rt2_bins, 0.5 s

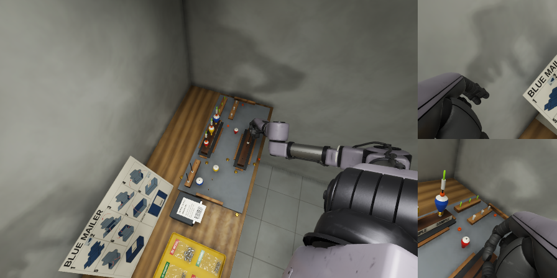R 314 -575 176, 17 15 -97, 55 -83 -3, 0, tips 15 38 108, 21 52 109, 5 44 69, -11 41 62, -27 39 55. L 450 340 395, 0 0 -100, -100 0 0, 96, tips 15 12 123, 26 -105 124, 5 -106 125, -16 -106 122, -40 -102 103. Base. Head -54 60. Camera 199 -54 987, 29 -40 -87, -81 -58 0

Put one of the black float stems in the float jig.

0 129 129 122 128 128 128 255 128 128 128 128 128 128 128 128 128 128 128 128 128 128 128 128 128 128 128 128 128 0 128 128 128 128 128 128 128 128 128 128 128 128 128 128 128 128 128 128 128 128
